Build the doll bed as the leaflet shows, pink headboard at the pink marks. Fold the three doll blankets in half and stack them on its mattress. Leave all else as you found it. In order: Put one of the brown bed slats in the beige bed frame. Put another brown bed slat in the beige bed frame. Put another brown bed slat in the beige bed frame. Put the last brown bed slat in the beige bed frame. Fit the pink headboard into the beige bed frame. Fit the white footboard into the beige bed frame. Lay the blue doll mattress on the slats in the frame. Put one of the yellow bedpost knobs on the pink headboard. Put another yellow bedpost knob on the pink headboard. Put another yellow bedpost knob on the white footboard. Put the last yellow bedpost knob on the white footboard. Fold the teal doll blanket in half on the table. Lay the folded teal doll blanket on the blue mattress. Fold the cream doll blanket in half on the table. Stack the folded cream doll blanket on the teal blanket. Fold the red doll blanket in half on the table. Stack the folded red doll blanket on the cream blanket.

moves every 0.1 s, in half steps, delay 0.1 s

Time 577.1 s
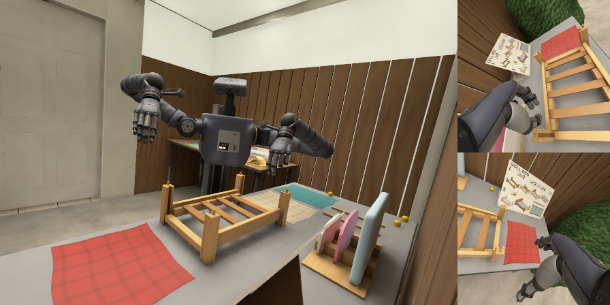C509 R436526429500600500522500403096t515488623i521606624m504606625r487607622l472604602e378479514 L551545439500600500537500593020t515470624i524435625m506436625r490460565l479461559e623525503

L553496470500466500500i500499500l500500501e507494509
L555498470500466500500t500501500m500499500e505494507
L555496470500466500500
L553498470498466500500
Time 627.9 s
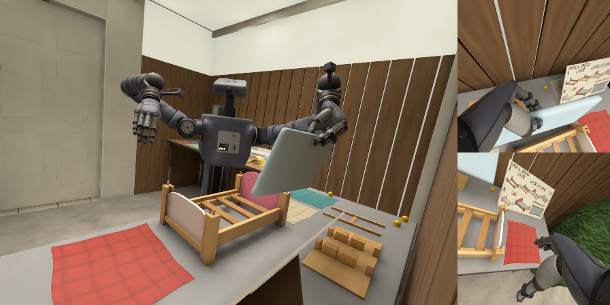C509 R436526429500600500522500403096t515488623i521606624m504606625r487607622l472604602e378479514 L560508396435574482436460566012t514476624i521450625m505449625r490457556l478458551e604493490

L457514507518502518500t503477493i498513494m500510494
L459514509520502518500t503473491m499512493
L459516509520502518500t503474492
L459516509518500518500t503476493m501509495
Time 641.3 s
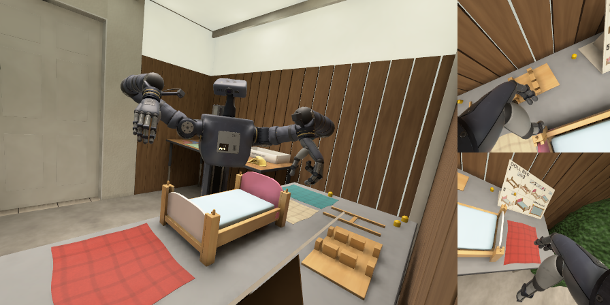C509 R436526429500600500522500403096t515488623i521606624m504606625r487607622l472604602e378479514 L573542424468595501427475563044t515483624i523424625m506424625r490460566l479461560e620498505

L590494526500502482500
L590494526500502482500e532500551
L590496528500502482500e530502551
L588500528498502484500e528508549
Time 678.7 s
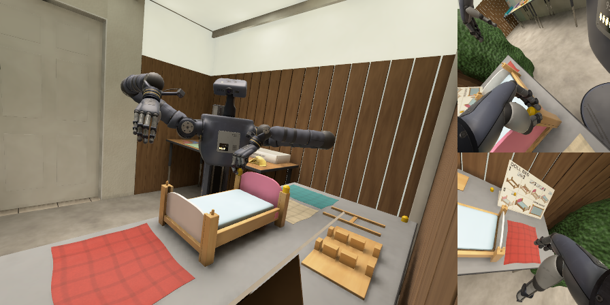C509 R436526429500600500522500403096t515488623i521606624m504606625r487607622l472604602e378479514 L520560486501600500589500546008t518466623i523449623m506439625r490457556l478458551e622513502

Lt496480492i499501500m499519490
Lt496498499i500499500m500505498
Lt501516505i500495500m500485506r500501502l500501501
Lt500518504i501492500m500483505
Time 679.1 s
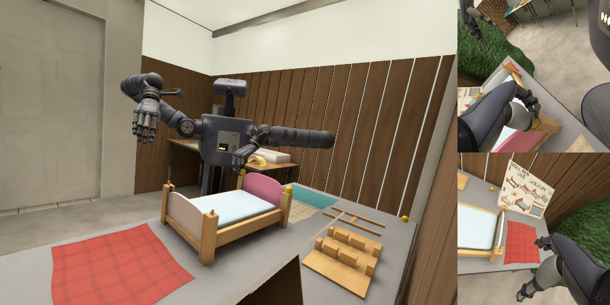C509 R435526429500600500522500403096t515488623i521606624m504606625r487607622l472604602e378479514 L520560485501600499589500546000t517458620i523446624m506445623r490457556l478459551e622512501

Lt499525503i501483501m500480502r500503503l501503503
Lt497525501i500483501m500486500r500502506l501501505
Lt497522500i500487501r500500504
Lt499505501r500500503l500500502
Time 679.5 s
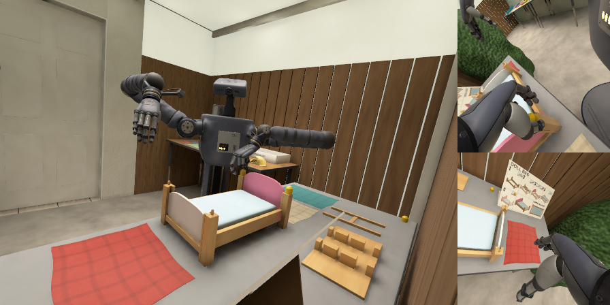C509 R436526429500600500522500403096t515488623i521606624m504606625r487607622l472604602e378479514 L520560485501600499589500546047t515487624i524427625m506425625r490460562l479461556e622513502

Lt500496500r500500502l500500502
Lt500493501i500499500r500501503
hold
Lt500498500r500500502l500500502
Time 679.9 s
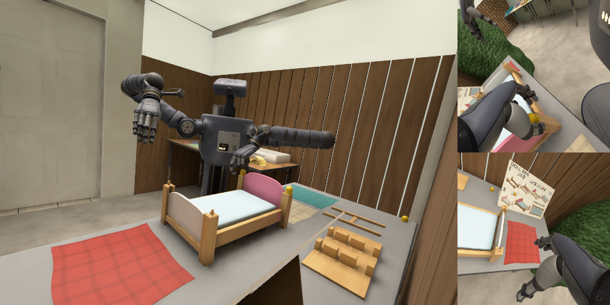C509 R436526429500600500522500403096t515488623i521606624m504606625r487607622l472604602e378479514 L520560485501600499589500546045t515484625i524424625m506424625r490460565l478461558e622513502

hold
hold
L504486500
L510468501l501500500
L514448500
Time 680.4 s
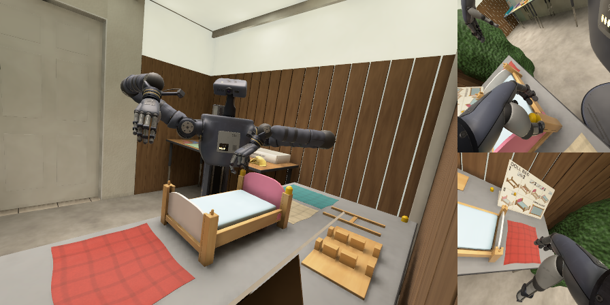C509 R436526429500600500522500403096t515488623i521606624m504606625r487607622l472604602e378479514 L521557485501600499589500546044t515483624i524424625m506424625r490460566l478461559e623511503

L518434500
L534430498500494500500
L554434496500486500500
L576458493500478500500e542490584
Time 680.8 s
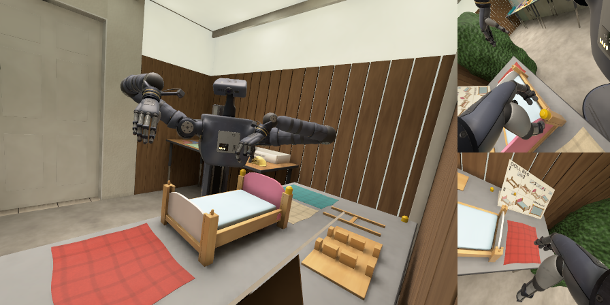C509 R435526429500600500522500403096t515488623i521606624m504606625r487607622l472604602e378479514 L529542484500600499586500551044t515483624i524424625m506424625r490460566l479461559e628505512

L591482490502470500500e545508595
L599496489502468500500
L599500489500468500500
L599500489500468498500
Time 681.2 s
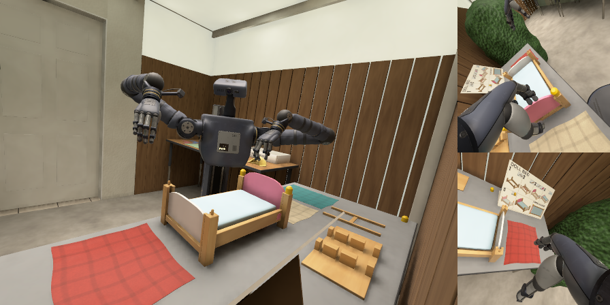C509 R436526429500600500522500403096t515488623i521606624m504606625r487607622l472604602e378479514 L549540482500600499572500569044t515483624i524424625m506424625r490460566l479461559e637510534

L599500489500466498500
L597500489500466500500
L597500487500468500500
L599500487502468498500
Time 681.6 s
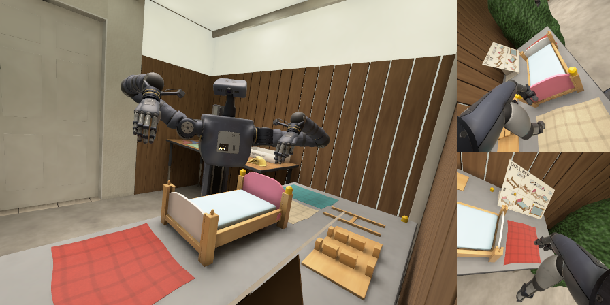C509 R436526429500600500522500403096t515488623i521606624m504606625r487607622l472604602e378479514 L571540480500600499553501585044t515483624i524424625m506424625r490460566l479461559e640516553

L599500489502468498500
L599500489500468500500
L599500489500468500500
L600502491500466498500
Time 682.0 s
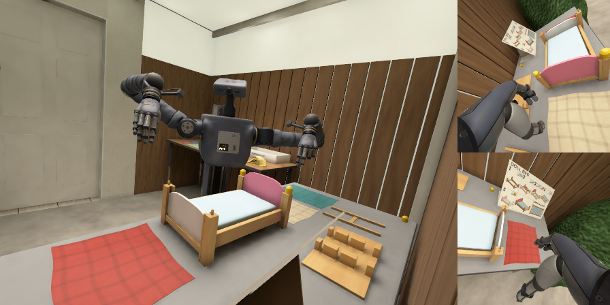C509 R436526429500600500522500403096t515488623i521606624m504606625r487607622l472604602e378479514 L593540477499600500530500595044t515483624i524424625m506424625r490460566l479461559e639519565

L598504493498466498500
L598508495498468498500
L598510497500468498500
L598512497500468498500
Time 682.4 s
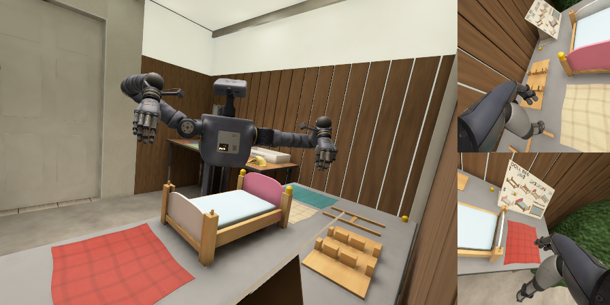C509 R436526429500600500522500403096t515488623i521606624m504606625r487607622l472604602e378479514 L615542476500600500506500600044t515483624i524424625m506424625r490460566l479461559e637521573

L599514499498468498500
Re500500500 L599516501498468498500e494510519
L597518503498468498500e495510513
L595520503498468496500
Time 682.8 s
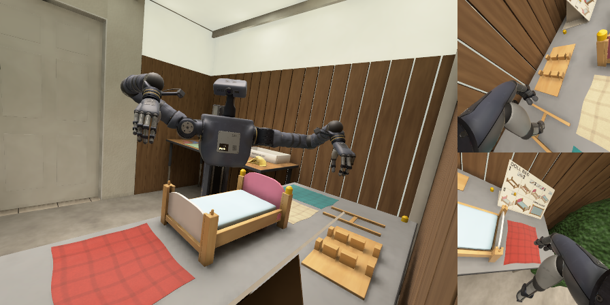C509 R436526429500600500522500403096t515488623i521606624m504606625r487607622l472604602e378479514 L636545476501600498482502598044t515483624i524424625m506424625r490460566l479461559e636522577

L595524505498468496500
L595524507498468498500
L596526509498470496500
L594530511496470496500
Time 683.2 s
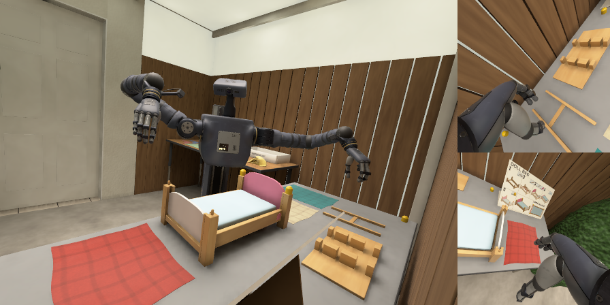C509 R436526429500600500522500403096t515488623i521606624m504606625r487607622l472604602e378479514 L658551478503600497459504591044t515483624i524424625m506424625r490460566l479461559e636522578

L594530511496470496500
L594528509498470496500
L594530509498470496500
L594530509496468496500
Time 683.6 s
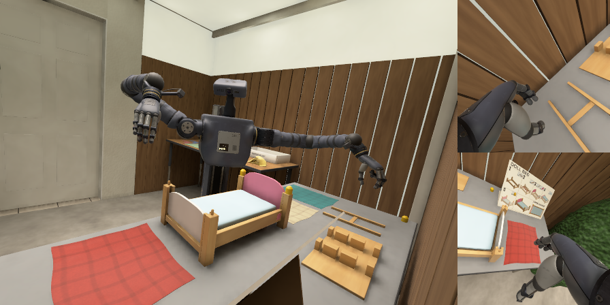C509 R436526429500600500522500403096t515488623i521606624m504606625r487607622l472604602e378479514 L679557480505600496439506579044t515483624i524424625m506424625r490460566l479461559e636521577

L594530509496468496500
L592528510498470496500
L592528510498470496500
L594530509498470496500
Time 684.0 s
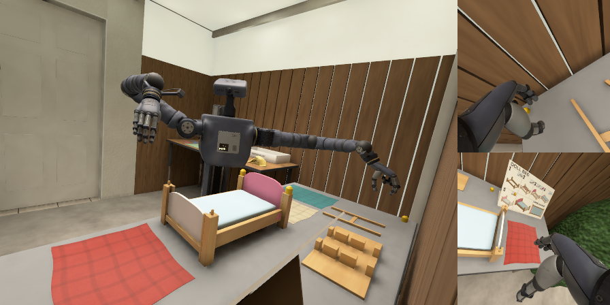C509 R436526429500600500522500403096t515488623i521606624m504606625r487607622l472604602e378479514 L699564483508600495423509563044t515483624i524424625m506424625r490460566l479461559e638521571

L594530509496470496500
L593530507496468496500
L593530507498470496500e508502433
Re502496500 L587538506498472496500e505502421
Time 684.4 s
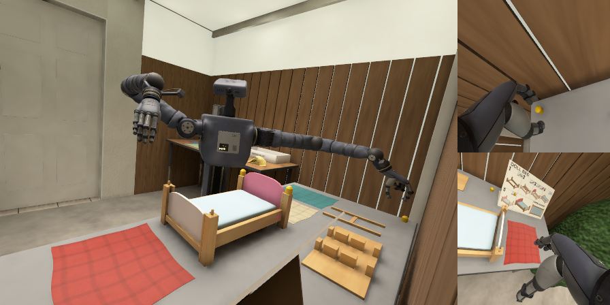C509 R436526429500600500522500403096t515488623i521606624m504606625r487607622l472604602e378479514 L720570485510599495411511543044t515483624i524424625m506424625r490460566l479461559e640522558

L579548505498474496500
L558552499498484496500
L532556496
L516546496500498498500
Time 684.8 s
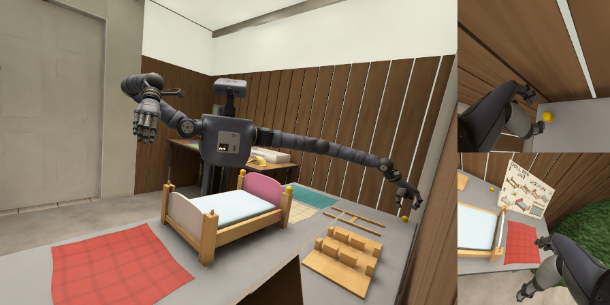C509 R436526429500600500522500403096t515488623i521606624m504606625r487607622l472604602e378479514 L733582486512599496406513532044t515483624i524424625m506424625r490460566l479461559e639526542

L508530497
L502514498
hold
hold
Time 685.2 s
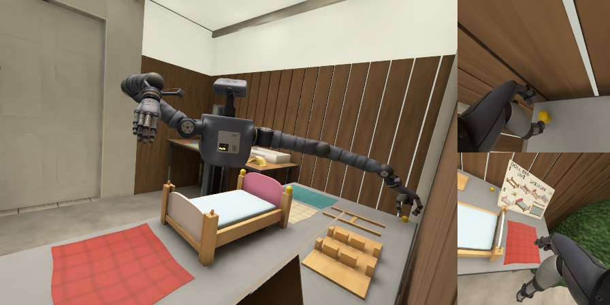C509 R436526429500600500522500403096t515488623i521606624m504606625r487607622l472604602e378479514 L734586486513599496406514531044t515483624i524424625m506424625r490460566l479461559e638528539

L500504500
L498512500500500502500
L498522500
L498528500
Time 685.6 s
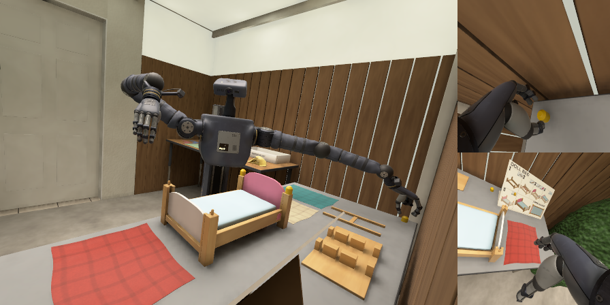C509 R436526429500600500522500403096t515488623i521606624m504606625r487607622l472604602e378479514 L734588486512599496406513532044t515483624i524424625m506424625r490460566l479461559e638529538

L498528500500500502500
L500524502
L500518500
L500512500
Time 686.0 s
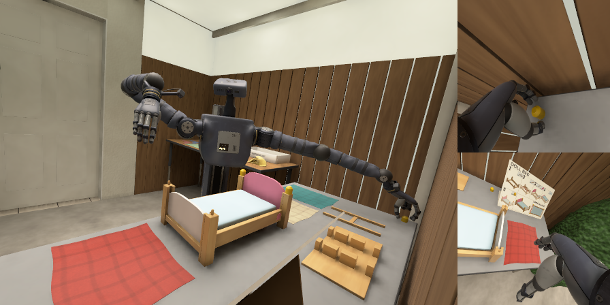C509 R436526429500600500522500403096t515488623i521606624m504606625r487607622l472604602e378479514 L733594486511599496406512532044t515483624i524424625m506424625r490460566l479461559e637532535

hold
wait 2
Lt500495500i500505500m500505500
hold
Li500505500
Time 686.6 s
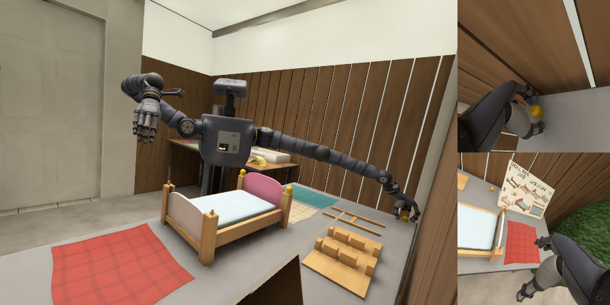C509 R436526429500600500522500403096t515488623i521606624m504606625r487607622l472604602e378479514 L733594486511599496406512532039t515480624i524427625m506427625r490460566l479461559e637533535

Lt500496500i500505500m500505500
Li500505500
Lt500497500i500505500m500505500
Lt500496500i500505500m500505500
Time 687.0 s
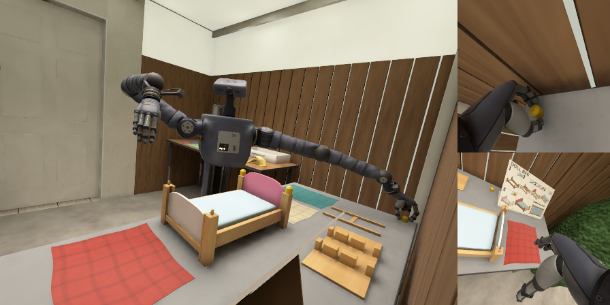C509 R436526429500600500522500403096t515488623i521606624m504606625r487607622l472604602e378479514 L733594486511599496406512532029t515476624i524433625m506432625r490460566l479461559e637533535

Li500505500m500505500
Lt500496500i500505500m500505500
Lt500499500i500505500m501505500
Li499501500m501500500
